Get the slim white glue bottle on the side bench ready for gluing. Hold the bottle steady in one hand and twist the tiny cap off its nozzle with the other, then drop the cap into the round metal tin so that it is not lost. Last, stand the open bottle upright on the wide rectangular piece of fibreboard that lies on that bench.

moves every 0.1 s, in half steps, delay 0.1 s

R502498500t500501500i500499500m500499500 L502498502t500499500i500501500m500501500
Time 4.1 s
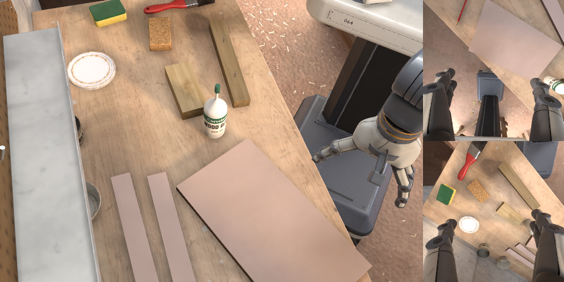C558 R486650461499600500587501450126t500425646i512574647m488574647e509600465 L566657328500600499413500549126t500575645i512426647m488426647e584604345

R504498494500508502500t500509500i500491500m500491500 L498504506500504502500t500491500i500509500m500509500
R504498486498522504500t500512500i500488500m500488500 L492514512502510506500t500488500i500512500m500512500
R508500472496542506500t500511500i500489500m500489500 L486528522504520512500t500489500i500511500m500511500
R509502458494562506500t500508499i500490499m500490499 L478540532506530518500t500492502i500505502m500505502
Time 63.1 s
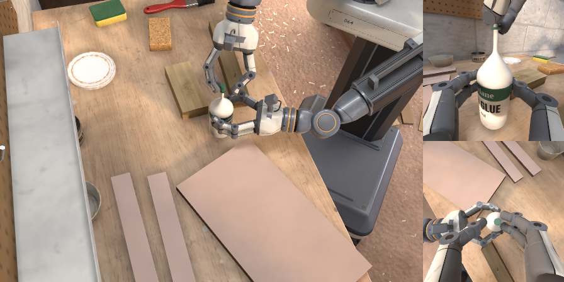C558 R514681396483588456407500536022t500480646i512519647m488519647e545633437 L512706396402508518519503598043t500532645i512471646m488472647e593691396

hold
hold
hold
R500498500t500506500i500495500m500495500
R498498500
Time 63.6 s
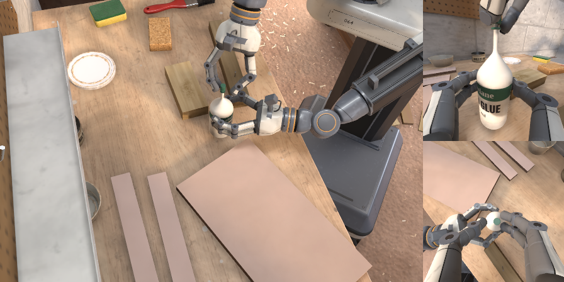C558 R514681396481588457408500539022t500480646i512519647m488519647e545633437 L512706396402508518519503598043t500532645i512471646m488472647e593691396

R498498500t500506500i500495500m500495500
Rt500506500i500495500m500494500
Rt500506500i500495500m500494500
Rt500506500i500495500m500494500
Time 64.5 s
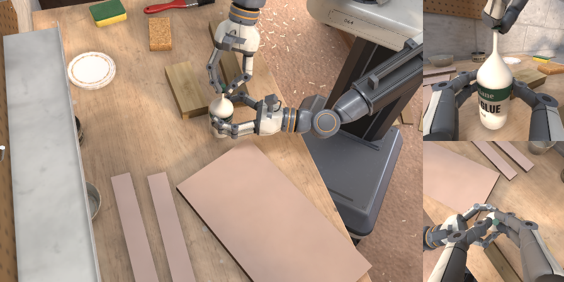C558 R513681396481588457408500539003t500491646i512509648m488512647e545633437 L512706396402508518519503598043t500532645i512471646m488472647e593691395

R500498504490476504500
R500498504488468504500
R500498502484464502500m500482492
R498498502482460502500
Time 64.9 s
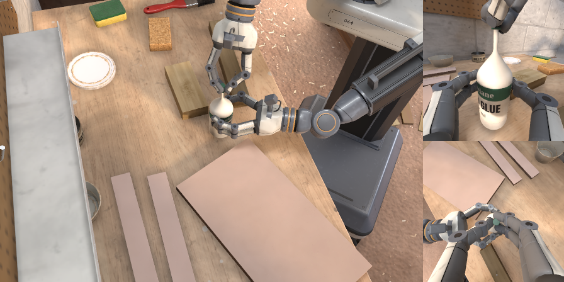C558 R513681397486586450403500525000t500493645i512507646m488509646e542634441 L512706396402508518519503598043t500532645i512472646m488472647e593691396

R498498502482458500500t500525484i500481490m500480491
R498498502480458500500t500528482i500477487m500478490
R498498502480462498500t500530479i500474484m500476488
R500496500486476498500i500473484m500477489
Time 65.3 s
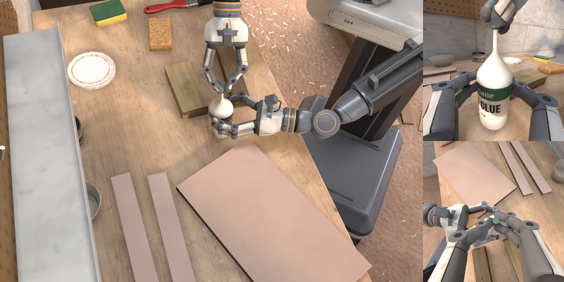C558 R513682397502579439400500497000t500493645i512510647m488508645e534637446 L512706396402508518518503598043t500532645i512471646m488472647e593691395

hold
hold
R504496498498498500500
R504496498
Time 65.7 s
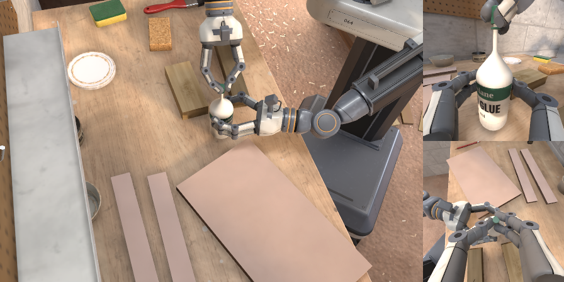C558 R513682398509576436401500486000t500493645i512510648m488508645e530638447 L512706395402508518518503598044t500532645i512471646m488471647e593691395

hold
R504496498496500498500t500523486i500478488m500483493
Rt500508496i500492497m500494498 Lm500528489
Rt500499500i500501500m500501500
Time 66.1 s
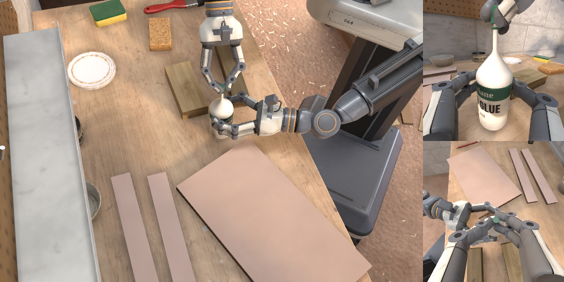C558 R513682398509576436401499485000t500493645i512511648m488508645e530638447 L512706395402508518518503598044t500532645i512471646m488471647e593691395

Rt500498500i500502500m500502500
Rt500497500i500502499m500504500
Rt500496499i500503499m500504500
Rt500486500i500511498m500515501
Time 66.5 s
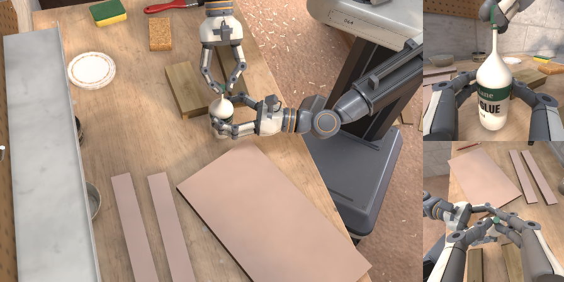C558 R513681397509576435401500485006t500489645i512515648m488511645e530639447 L512706395402508518518503598043t500532644i512471646m488472646e593691395

Ri500512498m500519501
R502498500i500508499m500517501
Rt500496500i500502500m500504501
Rm500497500
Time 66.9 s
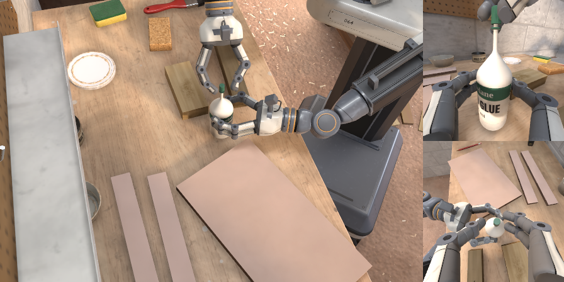C558 R513681397509575435401500485032t500477645i512524646m488528646e530639447 L512706396402508518518503598043t500532644i512471646m488472646e593691395

R502498500502498500500m500495500
R502498500504496500500
R500498498508492498500
R500498498514486496500
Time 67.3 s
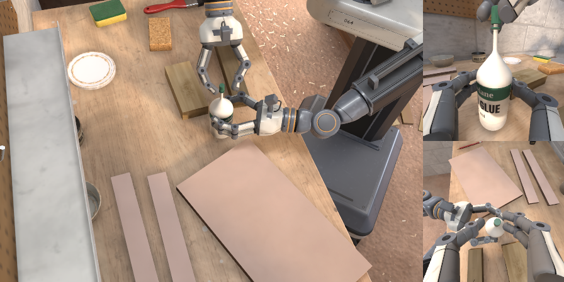C558 R513682397512577438402501483030t500476645i512523647m488523646e528638446 L512706396402508518518503598043t500532644i512471646m488472646e593691395

R498496496522478496500
R498496494530470494500
R498496494534466494500
R500496494536466494500
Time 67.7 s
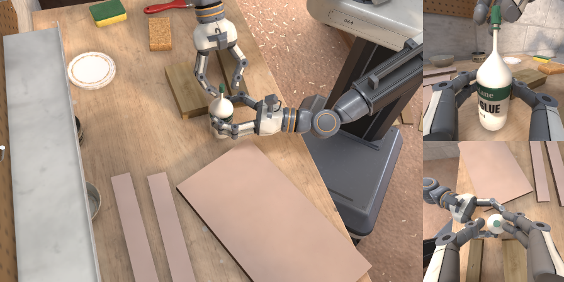C558 R513682397524585454406509468030t500476645i512523647m488523646e522634438 L512706396402508518518503598043t500532644i512471646m488472646e593691395

R502496494534470496500
R502498494530476498500
R502498496520482500500
R502498498512490500500
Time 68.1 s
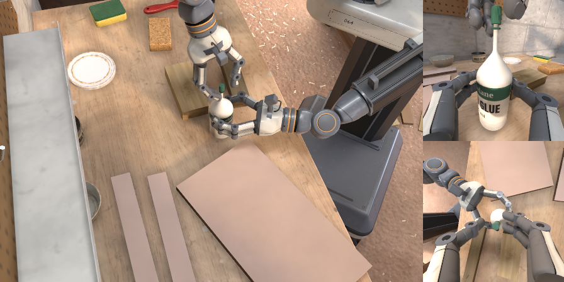C558 R513682396534592480414521453030t500476645i512523647m488523646e514630423 L512706396402508518518503598043t500532644i512471646m488472646e593691395

R502498500506496500500
R500498500502498500500
hold
hold
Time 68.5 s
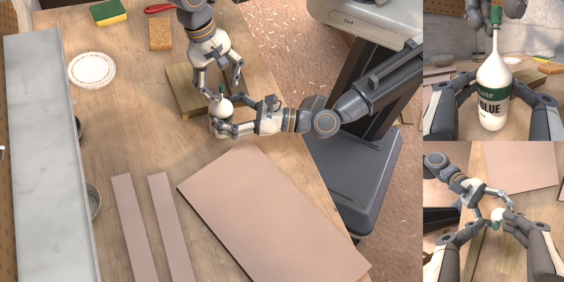C558 R513682396534593485416523451030t500476645i512523647m488523646e512630419 L512706396402508518518503598043t500532644i512471646m488472646e593691395

R498496500t500503500i500496500m500497500
R496496502t500504500i500495500m500496500
R496496502t500504500i500495500
Rt500504500i500495500m500496500
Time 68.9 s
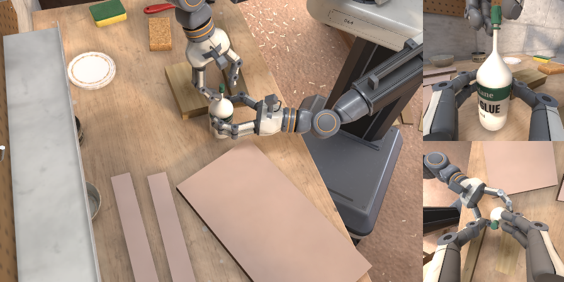C558 R512681396534593485416523451023t500480645i512519647m488520646e512629419 L512706396402508518518503598043t500532644i512471646m488472646e593691395

Rt500504500i500495500m500496500
R502498500t500504500i500495500m500496500
Rt500504500i500495500m500496500
Rt500504500i500495500m500496500
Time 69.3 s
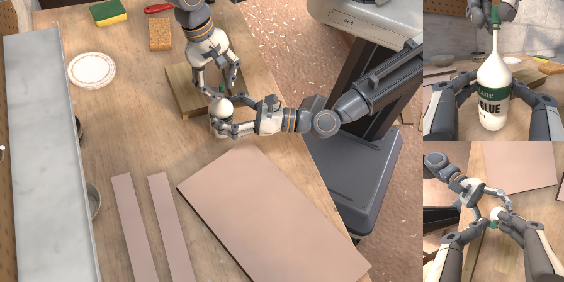C558 R512681396534593485416523451013t500484645i512514647m488516646e512629419 L512706396402508518518503598043t500532644i512471646m488472646e593691395

Rt500504500i500495500m500496500
Rt500504500i500495500m500496500
Rt500504500i500495500m500496500
Rt500499500i500495500m500501500
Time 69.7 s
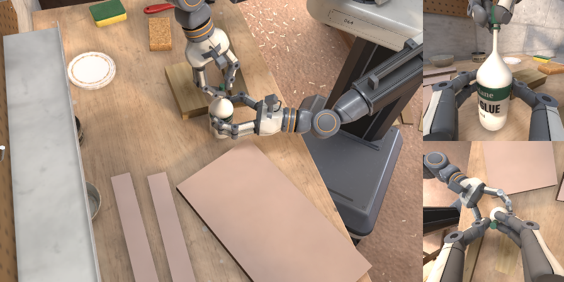C558 R512681396534593485416523451005t500488645i512508647m488513647e512629419 L512706396402508518518503598043t500532644i512471646m488472646e593691395

Rt500510495i500492496m500492496
Rt500522488i500484491m500482492
Rt500530481i500479487m500475487
R504498500498498506500t500527483i500484490
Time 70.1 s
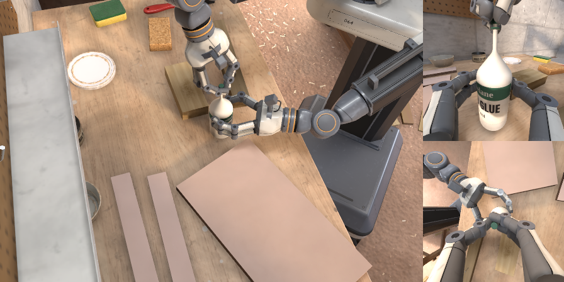C558 R512682396534593485416523451000t500492644i512498642m488512646e512630419 L511706396402508518518503598043t500532644i512471646m488472646e593691395

R506496500494496512500i500490494m500472486
R508496502490492518500t500523485i500491494 Lt500469490
R508496504488488524500t500523486
R510498504484486530500t500524484
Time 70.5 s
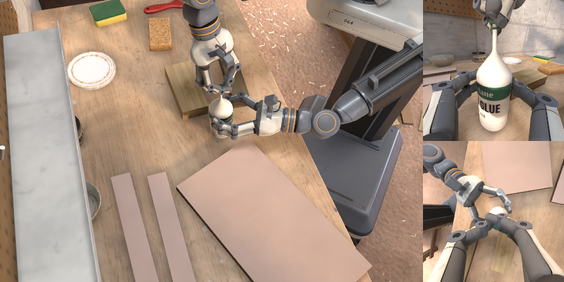C558 R513682396524595481417510445000t500495642i512494640m488512646e519629422 L512706395402508518518502598043t500532645i512471646m488472646e593691395

R512500504480486532500m500474486
R512500506478486532500m500474487
R510502506478484530500i500490494
R510502506478486526500t500523485
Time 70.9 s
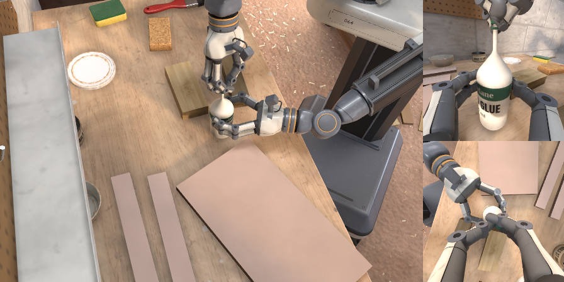C558 R514683397504595470424483437000t500497641i512495640m488513647e532630430 L512706395402508518518502598043t500532645i512471646m488472646e593691395

R508502504482488520500
R506502502488492512500
R504502500492496506500
R504502500496498502500
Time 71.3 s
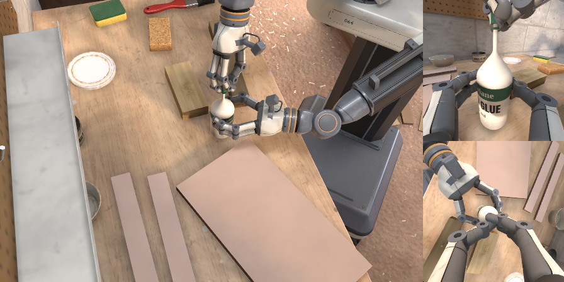C558 R515683397495592461430469435000t500497641i512495640m488512647e538632435 L512706395402508518518503598043t500532645i512471646m488472646e593691395

hold
R502502500
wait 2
R502500496502506496500
R500498494506514492500
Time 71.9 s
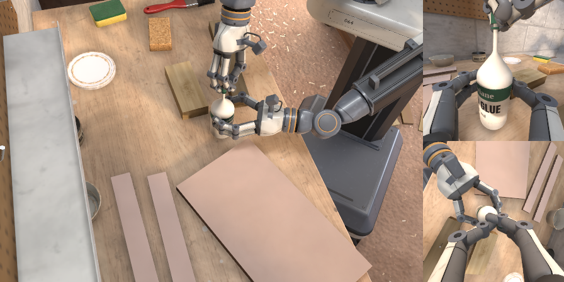C558 R515683397495592460430468436000t500497641i512495640m488512647e538632435 L512706395402508518518503598043t500532645i512471646m488472646e593691395

R498498490508520486500
R496496488508524484500
R496494488506526484500
R496494488506524484500
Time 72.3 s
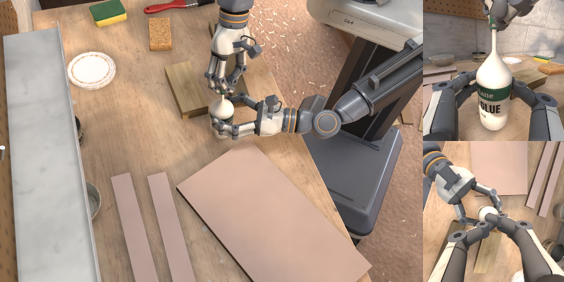C558 R514682396497594465421476444000t500497641i512494640m488513647e536631432 L512706395402508518518502598043t500532645i512471646m488472646e593691395

R496494490504518486500
R496494492502514490500
R498496494500508494500
R500496496500504496500i500490495
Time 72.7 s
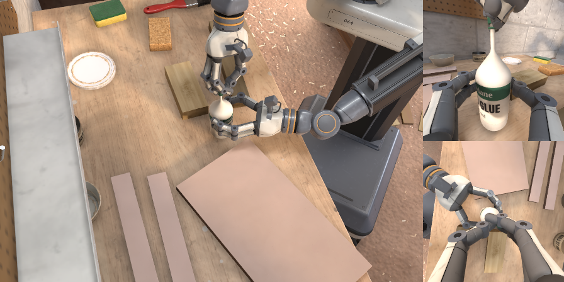C558 R513682395501595468412486455000t500497642i512494640m488513647e532629429 L511706395402508518518501598043t500531645i512470647m488471646e593691395

Rm500472486 Li500531489m500528488
hold
Rt500523485i500490494
hold
R502496498500498500500
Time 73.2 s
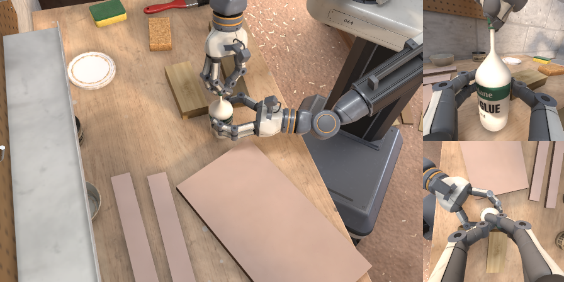C558 R513682395501595468411486456000t500496642i512493640m488513647e532629429 L511706395402508518518501598043t500531645i512470647m488471646e593691395

R504498500498484504500
R506500502492468510500
R504502506474460516500
R502506510456460517500
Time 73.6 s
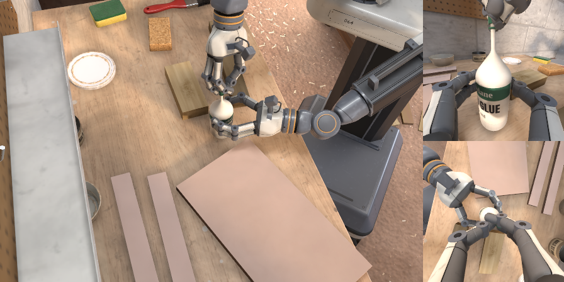C558 R513682395501592462422476442000t500496642i512494640m488512647e533631433 L512706395402508518518501598043t500531645i512470647m488471646e593691395

R500510510444462513500
R498514508442464507500
R496516506442466501500
R494516506446466497500m500472485
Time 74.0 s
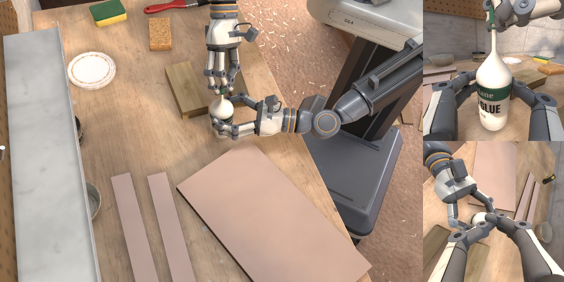C558 R513683397508571430441447440000t500497642i512494640m488513647e531642450 L512706395402508518518502598043t500531645i512471646m488471646e593691395

R492514502464458494500
R492510498482450498500t500519487m500479488
R492504496492452500500t500514491i500491496m500493497
R494502498494460500500t500511494i500494498m500497500
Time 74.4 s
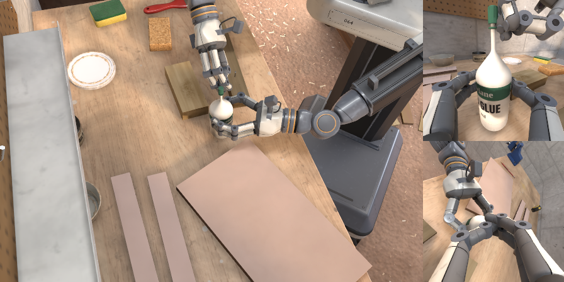C558 R512685398532557425460436434000t500503639i512494640m488495639e516650452 L512706395402508518518501598043t500531645i512470646m488471646e593691395

R498502496496476500500t500507497i500496499m500500501
R500500496500490500500t500505498i500498500m500501501
R502500496t500502500i500499501m500503502
R500500496500498498500t500499501i500502502m500505503
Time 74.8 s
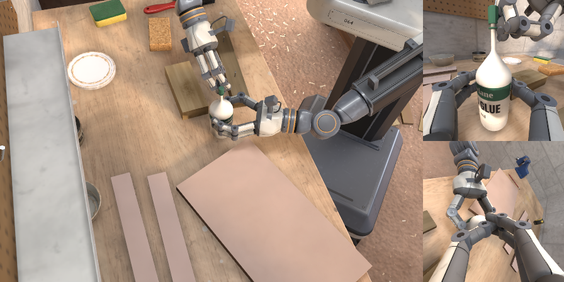C558 R512685398540557428468435431000t500502641i512495642m488496641e511650450 L512706395402508518518501598043t500531645i512470646m488471646e593691395

Rt500497503i500504503m500507504
hold
R502500498502500500500t500497502i500504503
R496494508504500506500t500492502i500509503m500511503
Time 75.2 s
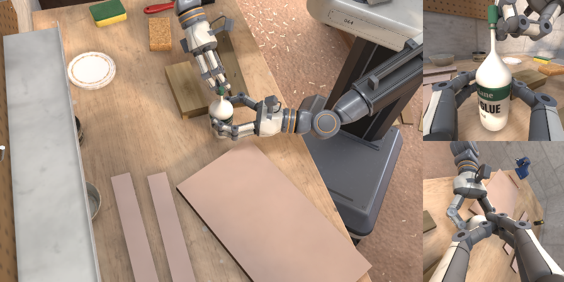C558 R512685398541556428468435431000t500501642i512495643m488497643e511650450 L512706395402508518518501598043t500531645i512470646m488471646e593691395

R492484518508502512500t500482504i500520504m500519504
R496472520518508514500t500476504i500522503m500525504
R504462514530514514500t500475505i500521504m500525505 Lt500469489i500529491m500527490
R512460498544522511500i500524506
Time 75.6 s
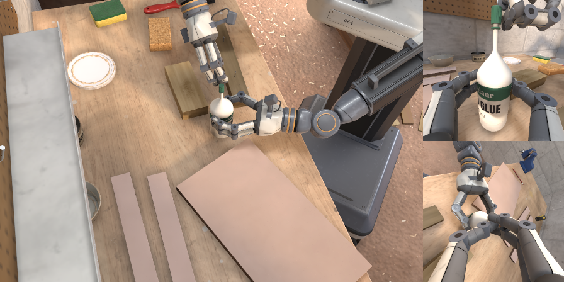C558 R511680402532568434470442425001t500490643i512505642m488511644e515641450 L512706396402508518518502598043t500532645i512471646m488472646e593691395

R514462486554532507500i500518504
R512472478558540499500
R508484476558544491500t500499500
R502492478554546483500
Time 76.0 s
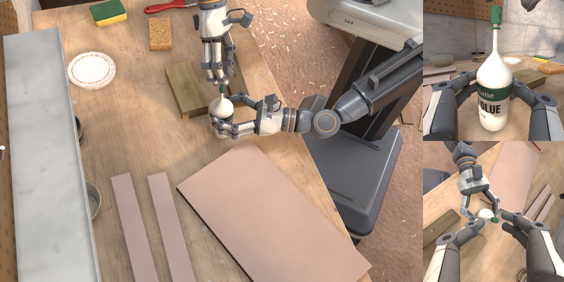C558 R512675399519588456452469418029t500476646i512522646m488522646e522628440 L512706396402508518518503598043t500532645i512471646m488472646e593691395

R500496482550548477500
R498500488544548471500
R498506494536546470500
R498510498526538474500
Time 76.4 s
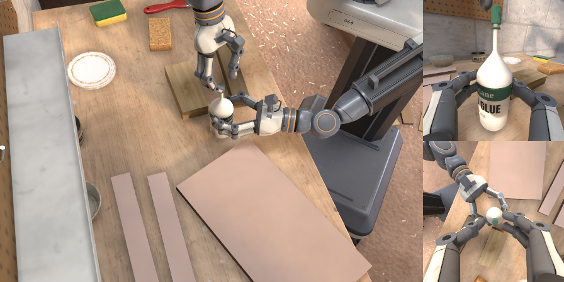C558 R512675396527595482422511439030t500476646i512523646m488523646e516624421 L512706396402508518518503598043t500532645i512471646m488472646e593691395

R498510498516528480500
R500506500508516488500
hold
hold
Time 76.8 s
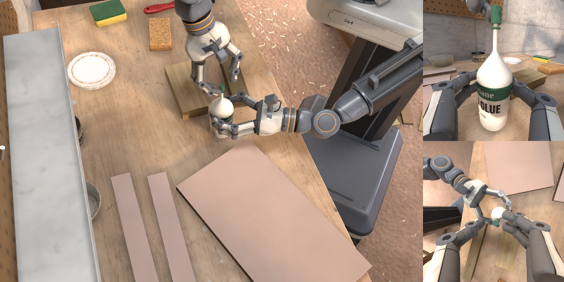C558 R512677396534593485416523451030t500476646i512523646m488523646e512626419 L512706396402508518518503598043t500532645i512471646m488472646e593691395

hold
hold
R502502500500514500500
R504506500500528504500
R508510500506544518500
